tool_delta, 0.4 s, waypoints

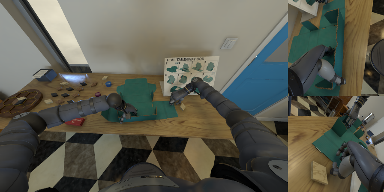R 230 601 434, -15 99 -5, -95 -16 -28, 13, tips 17 27 106, 18 66 107, 6 43 74, -10 40 66, -22 39 60. L -103 582 309, -23 96 -18, -73 -29 -62, 96, tips 16 8 123, 21 -106 124, 4 -107 125, -12 -107 122, -28 -104 102. Base. Head -6 49. Camera 616, 0 75 66, 100 0 0

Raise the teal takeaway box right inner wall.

R496507521501500500499t500500500i500500500m500500500r499500500l500500500 L499502513494501500500t499500501i500500500m499499501r500500500l500500500 B500500500
